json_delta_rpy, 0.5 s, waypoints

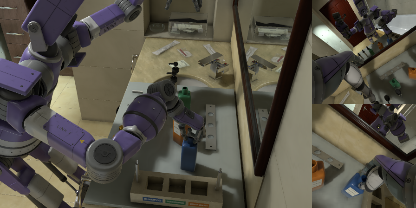R 568 -22 160, 0 1 -100, 100 -2 0, 16, tips 15 29 124, 24 61 126, 6 60 125, -10 40 59. L 493 343 486, 0 0 -100, -100 0 0, 96, tips 15 12 123, 21 -106 124, 4 -106 125, -13 -107 122. Base. Camera 570 -843 921, -12 79 -60, 99 15 0

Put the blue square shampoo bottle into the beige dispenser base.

{"right": {"position": {"x": -3.3, "y": -3.9, "z": 40.1}, "grip": 0.02, "thumb": {"thumb_x": 1.0, "thumb_y": 17.2, "thumb_z": -5.1}, "index": {"index_x": -1.7, "index_y": -9.5, "index_z": -3.0}, "middle": {"middle_x": -0.3, "middle_y": -8.2, "middle_z": -3.3}, "ring": {"ring_x": 0.0, "ring_y": 1.6, "ring_z": -2.9}}}
